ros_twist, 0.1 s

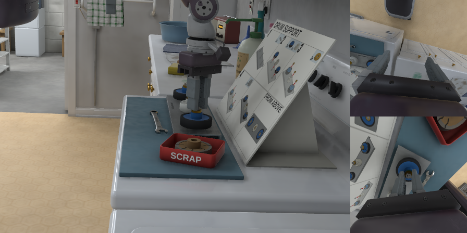R 552 -297 79, 0 0 -100, -85 -53 0, 20. L 356 184 252, 0 0 -100, 0 100 0, 94. Base. Camera 325 -1400 370, 15 95 -28, 99 -14 6

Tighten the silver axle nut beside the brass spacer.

right_twist: {linear: {x: 0.000, y: 0.000, z: 0.000}, angular: {x: 0.00, y: 0.00, z: 0.00}}
right_gripper: {position: 0.020}
left_twist: {linear: {x: 0.000, y: 0.000, z: 0.000}, angular: {x: 0.00, y: 0.00, z: 0.00}}
left_gripper: {position: 0.094}
cmd_vel: {linear: {x: 0.000, y: 0.000}, angular: {z: 0.00}}
